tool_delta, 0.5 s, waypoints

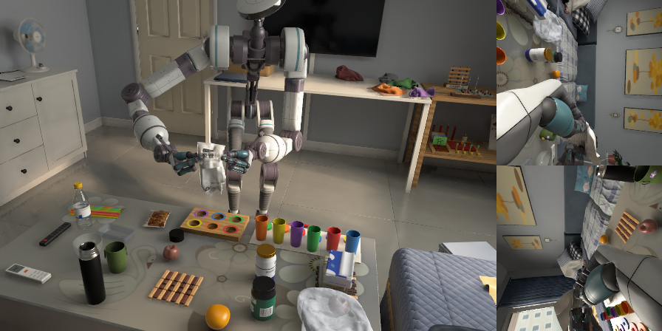R -179 609 1412, 88 -39 -27, -9 42 -90, 0, tips 17 49 153, 26 63 155, 9 56 79. L -79 606 1419, -80 -36 -48, -31 -44 85, 0, tips 21 -49 154, 25 -66 155, 9 -56 79. Camera 967, 1 41 91, 100 -3 0

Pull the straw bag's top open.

R498499502502506502501t508535484i506465482m500500500 L498501503497505497500t504463483i507536482m500500500
